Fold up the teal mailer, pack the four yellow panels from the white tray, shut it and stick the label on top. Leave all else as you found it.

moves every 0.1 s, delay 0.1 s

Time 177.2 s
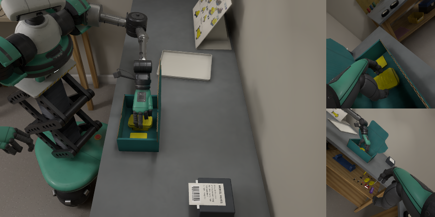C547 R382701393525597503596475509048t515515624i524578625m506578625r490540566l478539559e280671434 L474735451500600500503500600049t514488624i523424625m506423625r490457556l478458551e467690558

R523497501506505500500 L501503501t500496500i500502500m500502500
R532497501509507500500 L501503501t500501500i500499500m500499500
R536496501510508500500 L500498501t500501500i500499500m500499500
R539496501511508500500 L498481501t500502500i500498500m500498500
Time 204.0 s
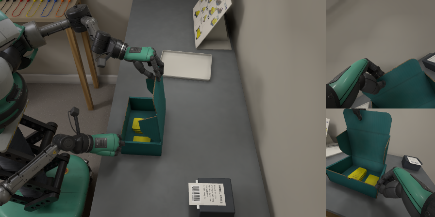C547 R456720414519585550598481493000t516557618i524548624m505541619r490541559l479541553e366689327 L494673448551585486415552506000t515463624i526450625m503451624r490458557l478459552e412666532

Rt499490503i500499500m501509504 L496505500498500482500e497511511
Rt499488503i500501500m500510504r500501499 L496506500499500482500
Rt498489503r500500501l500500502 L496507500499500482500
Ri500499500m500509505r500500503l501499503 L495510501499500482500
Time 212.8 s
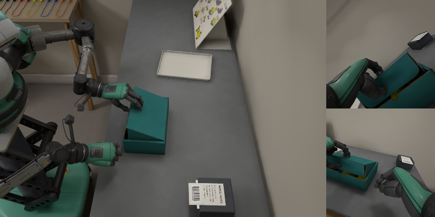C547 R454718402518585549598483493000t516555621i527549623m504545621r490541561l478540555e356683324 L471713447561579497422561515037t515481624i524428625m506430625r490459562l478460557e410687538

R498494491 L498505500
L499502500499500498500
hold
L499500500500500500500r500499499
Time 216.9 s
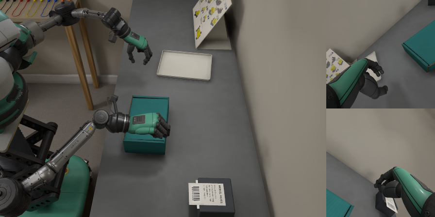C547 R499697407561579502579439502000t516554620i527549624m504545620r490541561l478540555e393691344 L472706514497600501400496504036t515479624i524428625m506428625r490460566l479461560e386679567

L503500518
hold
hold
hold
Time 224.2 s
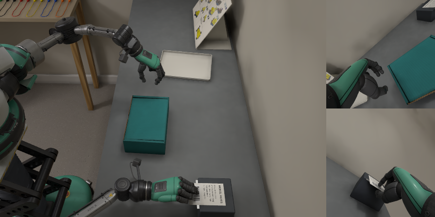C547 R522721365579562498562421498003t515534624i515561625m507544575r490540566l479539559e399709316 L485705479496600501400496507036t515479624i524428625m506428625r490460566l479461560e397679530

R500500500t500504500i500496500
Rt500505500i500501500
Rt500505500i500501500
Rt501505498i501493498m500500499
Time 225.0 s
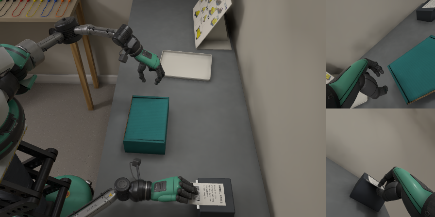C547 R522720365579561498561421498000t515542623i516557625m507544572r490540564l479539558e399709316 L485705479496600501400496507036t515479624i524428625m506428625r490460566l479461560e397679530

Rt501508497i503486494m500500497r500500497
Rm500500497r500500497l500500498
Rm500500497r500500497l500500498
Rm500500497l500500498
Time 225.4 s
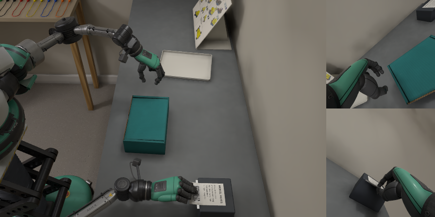C547 R522720364579561498561421498000t516543623i517557625m507544569r490540561l479540555e399709316 L485705479496600501400496507036t515479624i524428625m506428625r490460566l479461560e397679530

hold
Rt500507498i501486495m500500497r500501498l500501498
hold
hold
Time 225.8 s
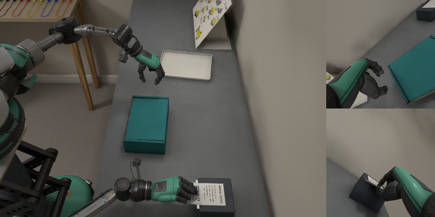C547 R522720364579561498561421498000t516543623i517557625m507544566r491540558l479540553e399709316 L485705479496600501400496507036t515479624i524428625m506428625r490460566l479461560e397679530

R499500500t501507497i503485494m500501498r499501499l500501499
R498497500
R496493500500500501500
R494488501500500502500i502485494r500502499e500489493
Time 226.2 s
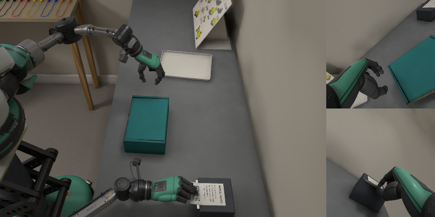C547 R522720364579561498561421498000t515543623i516556625m507545563r490541557l478541551e399708316 L485705479496600501400496507036t515479624i524428625m506428625r490460566l479461560e397679530

R491481501500500505500
R490474501500500507500t500508497i501489496
R492466502501499509500t501509497
R493459506500497511500
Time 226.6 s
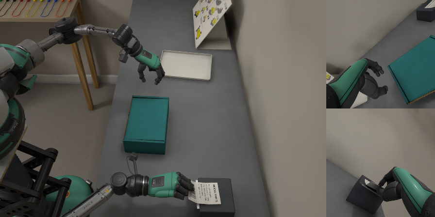C547 R519715365576565498565424498000t515542623i517552624m507545563r490543556l478542551e399703313 L485705479496600501400496507036t515479624i524428625m506428625r490460566l479461560e397679530

R489459522499491512500
R483465539498484513500e509467500
R480474551498479512500e509471503
R480480554498477510500e510476507
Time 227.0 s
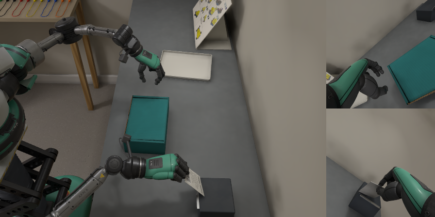C547 R513699373563577504577436508000t515542623i517553624m507545563r490543556l478542551e402691311 L485705479496600501400496507036t515479624i524428625m506428625r490460566l479461560e397679530

R480487555499476509500e510481509
R480488555501476507500
R481491553503476504500
R481492550505475501500
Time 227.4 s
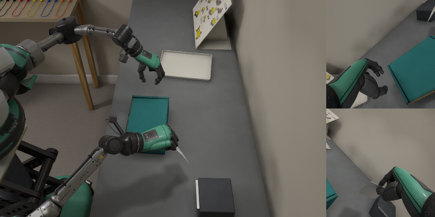C547 R504693396549585521577447535000t515542623i517553624m507545563r490543556l478542551e406683315 L485705479496600501400496507036t515479624i524428625m506428625r490460566l479461560e397679530

R482495546507475499500
R484497543509476497500
R485500540511478495500
R486501538512479494500
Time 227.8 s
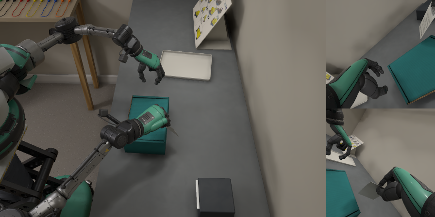C547 R496690416538582542560443556000t515542623i517553624m507545563r490543556l478542551e409683319 L485705479496600501400496507036t515479624i524428625m506428625r490460566l479461560e397679530

R487504535512479494500
R487504534513479493500
R487504534513480492500
R488504534513480492500
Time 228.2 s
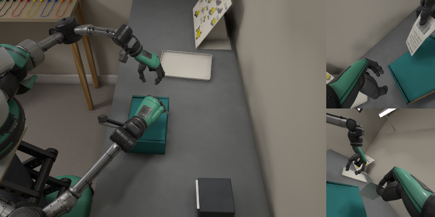C547 R490691432528570565537429560000t515542623i517553624m507545563r490543556l478542551e412696328 L485705479496600501400496507036t515479624i524428625m506428625r490460566l479461560e397679530

R488504534513480492500
R488505533513480492500
R490504527512484493500
R492502520509488495500
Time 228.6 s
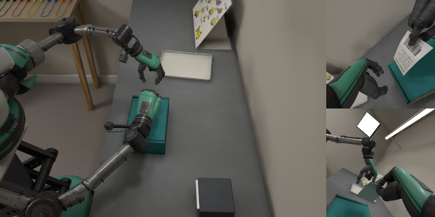C547 R484691446513554583513416553000t515542623i517553624m507545563r490543556l478542551e413711347 L485705479496600501400496507036t515479624i524428625m506428625r490460566l479461560e397679530

R495501511
R498500504501498499500
hold
hold
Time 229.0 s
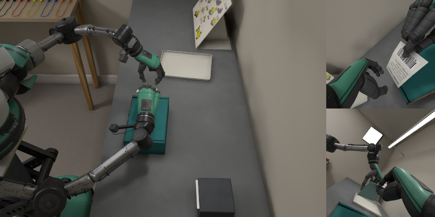C547 R482692452506547588503412547000t515542623i517553624m507545563r490543556l478542551e413713356 L485705479496600501400496507036t515479624i524428625m506428625r490460566l479461560e397679530

R500506499499500500500 L499502496
R500514498498500500500e499501497 L498505491
R500519495497500501500e498502494 L498507486
R499519491496500501500 L498508484
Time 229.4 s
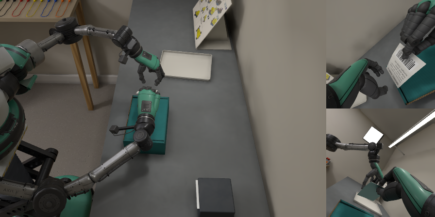C547 R482695452506548588503412548000t515542623i517553624m507545563r490543556l478542551e412713355 L485706478496600500400496507036t515479624i524428625m506428625r490460566l479461560e397679530

R498519487494499500500 L498508483
R498518484493499500500 L498507484
R498516483492500501500 L499506484
R498515482490500501500 L498507483
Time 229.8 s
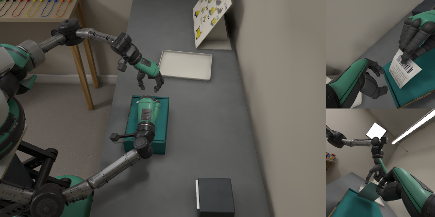C547 R482703447505554584503416554000t515542623i517553624m507545563r490543556l478542551e411714351 L484709471496600501400496507036t515479624i524428625m506428625r490460566l479461560e400680528

R498514483488500501500 L498507483
R498514484487500501500 L498507484
R499512487488500501500 L499505487
R499508491491499501500t503510497 L499503490
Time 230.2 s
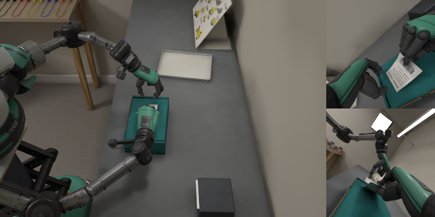C547 R481710440505567574505426567000t515542623i517552624m507545563r490543556l478542551e411712344 L484712464496600501400496507036t515479624i524428625m506428625r490460566l479461560e403681525

R499504496495499500500
hold
L500500500
hold
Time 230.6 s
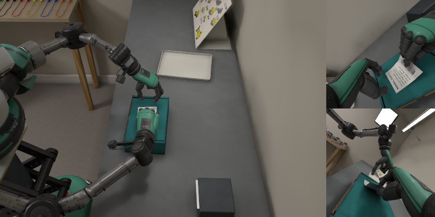C547 R481712437504573568505432573000t515542623i517553624m507545563r490543556l478542551e412710342 L483713462496600501400496507036t515479624i524428625m506428625r490460566l479461560e404681524

hold
hold
R499500500500503500500 L499503494
R499500501500505500500e497500490 L499507488
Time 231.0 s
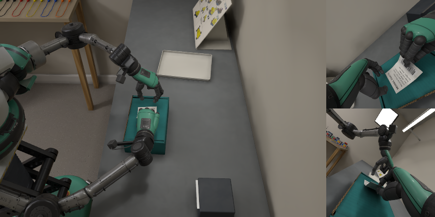C547 R481712437505573568505432573000t515542623i517553624m507545563r490543556l478542551e412710342 L483713462496600501400496507036t515479624i524428625m506428625r490460566l479461560e404681524

R498501501499506501500e497500489 L498511483
R499499500500506500500 L498513482
L498514486
R500500500500501500500 L499512492
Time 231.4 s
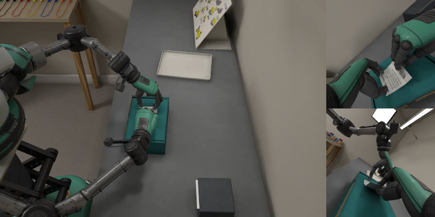C547 R481713437510573567511432572000t515542623i517553624m507545563r490543556l478542551e410711339 L483718455496600501400495507036t515479624i524428625m506428625r490460566l479461560e406683522

L500511497
L500509499
L499509500
R500500500
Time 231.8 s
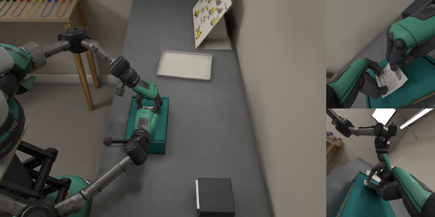C547 R481713437510573567511432573000t515542623i517553624m507545563r490543556l478542551e410711338 L483721454497600500400497507035t515479624i523429625m506429625r490460566l479461560e407684521

Lm501499501
Li501498501
Rt502508497i501492497 Lm501498501
Rt501503499i501497499 Li501497501
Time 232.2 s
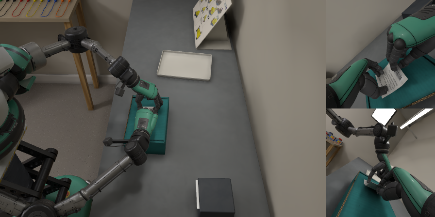C547 R480713437510573567511432572000t515542623i517553624m507545563r490543556l478542551e410711338 L483721454498600500400498507035t515479624i523430625m506429625r490460566l479461560e407685521

Rt500499500i500501500 L499507500
Rt500498500i500501500 Li501496502m500497501
R500500499t500498500i499502500
R500500498t500497500i499503500
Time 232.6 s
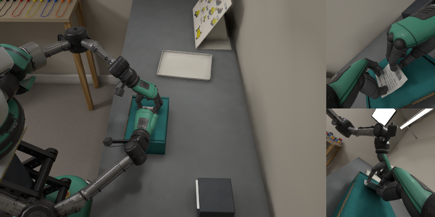C547 R480713437510573567511432573000t515541623i517554625m507545563r490543556l478542551e410711338 L483721454498600500400498507035t515479624i523430625m507428625r490460566l479461560e407685521

R501500497t500493500i499506500m500500502r500499501l500499501 Lm500498501
R501499495t501486500i499511500m500501504r500499502 Li501495501
R500499491t501485500m500500505r500498506l501498505
R499499481t501487500i499507501m499498508r500499504l501499504
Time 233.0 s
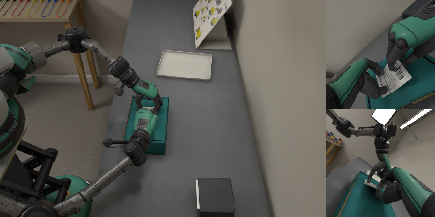C547 R480713437510573567511432573004t514534624i516560624m507545565r490542557l478541552e410711338 L483720454498600500400498507036t515479624i524430626m507427625r490460566l479461560e407685521

R499499472t502491500m499498506 L500507502501499502500m499499501
R499500463498502501500t502493500m500500503r500498503l501498503 Li500494500
R497501459495504501500t502496501m500500502r500498503l501499503e488494469
R496508461491506502500t500504501m500500502r500499503e487490467 Li500495500
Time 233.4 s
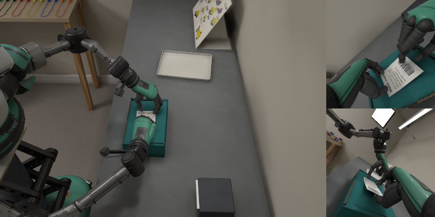C547 R479713425511574566513433573020t516521624i515567626m506544572r490540562l479539557e407712332 L483720453498600500400498507036t515479624i524428626m506427626r490460566l479461560e407685521

R497513467489506503500t499506501r500500502e488489471
R498518480492504502500t499506500m500500502l500500501 Lm501500500
R500522492496502501500r500501502l500500501
R501519500 L500507502i499498500
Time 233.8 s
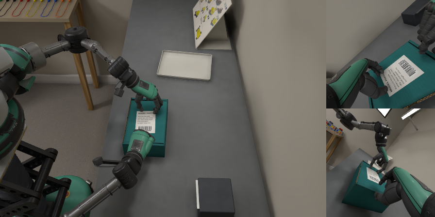C547 R478719413514582556519443579013t515527624i515567626m506543574r490539565l479539559e402709320 L483721453498600500400498507037t515479624i524426625m506427625r490460566l479461560e407685521

R501514500
R500508500 Li499498501m500501501
hold
R501506502 Li500500501
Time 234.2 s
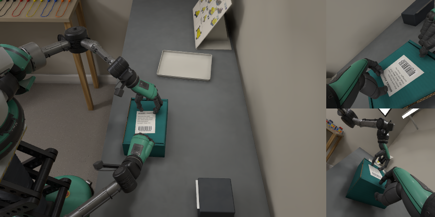C547 R478722412514582556520442579015t515527624i515569626m506543574r490540566l479539559e401711320 L483721453498600500400498507038t515479624i524426625m507427625r490460566l479461560e407685521

Ri501496499 Lm500501500
hold
R501507502i501495499 L500508502500500500500
R501508502 L499507501500500499500i500501500m499501500e497499503
Ri501494500 L498507495e501498499
R501508502 L498507487501500501500
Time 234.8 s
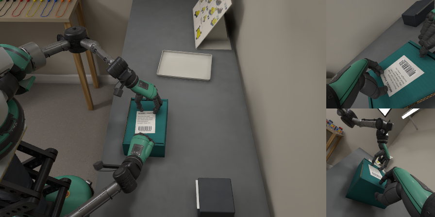C547 R478723412514581557520442579015t515527624i515570625m506544575r490540566l479539559e401712320 L483721453500600499400500507037t515479624i524426626m506428626r490460566l479461560e406685522

Ri501493499 L498507478
Ri501493499 L498506474i500501500
R501509502 L498506473m501499500
Ri501492499 L498506473i501499500
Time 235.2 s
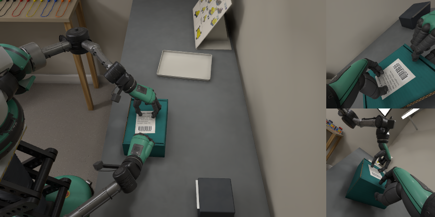C547 R478722413515581557519441579014t515527624i515569626m506543574r490540566l479539559e401711321 L482721447501600500400501507035t515479624i523429625m505429625r490460566l479461560e410684518

L498506473m501498500
L498506473
Ri501491498 L498506473i501497501
L498506473e512499481
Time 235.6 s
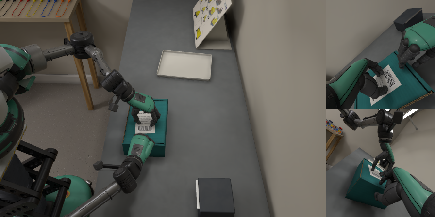C547 R478722413515581557519441579014t515527624i515569626m506543574r490540566l479539559e401712321 L481721435501600500400501507035t515479624i523430625m506429625r490460566l479461560e415685511

L499506478500500501500i501496501m500498501
Ri501491498 L499506483i502496501
L500506491i502496501
Ri502490498 Lt500499500
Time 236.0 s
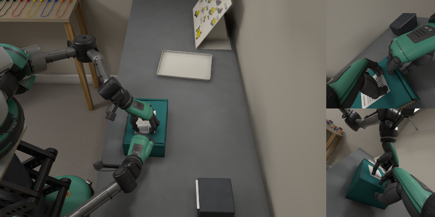C547 R478722413515581557519441579014t515527624i515568625m506543574r490540566l479539559e401711321 L480721427501600500400501506036t515479624i524428625m506428625r490460566l479461560e419685505

Li501497501
hold
R500507501 L501503500
R500493499i501489498 L501492501i500498500
R498477495 L501478504
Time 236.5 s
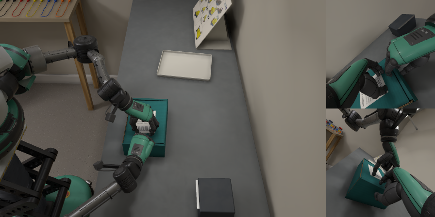C547 R478722413514581557520442579014t515527624i515568625m506543574r490540566l479539559e401711321 L480721426501600500400501507036t515478624i525427626m506428625r490460566l479461560e419685504

R490465480 L498464512i499501500
R481465467i499504501e485484471 L492459520i499502500m500501500
R480474465i499508502e482487472 L485465530e486485524
R485482474e485491480 L481474537
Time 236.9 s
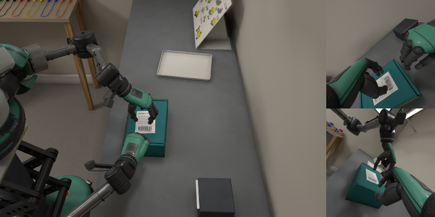C547 R473710403514582555520443580010t515527624i516560624m506544575r490540566l479539559e398706314 L479707431500600500400500507036t515478624i524427626m506427626r490460566l479461560e418680507

R492492486i500505501 L480479542
L480481542
R500500500 L483484534
L487489524
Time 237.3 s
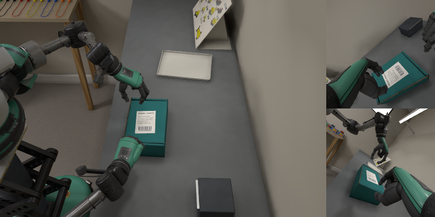C547 R471707398514582555520443580013t515527624i515566626m506544575r490540566l479539559e394704308 L471699446500600500400500507035t515478624i524427626m506428626r490460566l479461560e408677520

L493494512
hold
hold
hold
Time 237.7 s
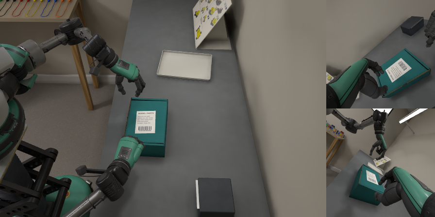C547 R471707398514582555520443580013t515527624i516567626m506544575r490540566l479539559e394704308 L468696452500600500400500507035t515478624i524427626m506428626r490460566l479461560e404676524

hold
hold
hold
hold
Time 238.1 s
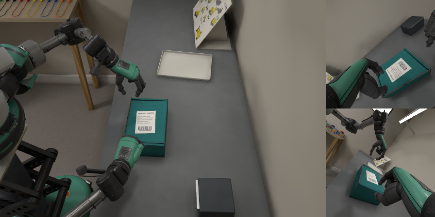C547 R471707398514582555520443580013t515527624i516567626m506544575r490540566l479539559e394704308 L468696452500600500400500507035t515478624i524427626m506428626r490460566l479461560e404676524

hold
hold
hold
hold
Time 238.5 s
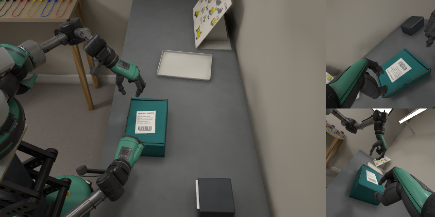C547 R471707398514582555520443580013t515527624i516567626m506544575r490540566l479539559e394704308 L468696452500600500400500507035t515478624i524427626m506428626r490460566l479461560e404676524

done
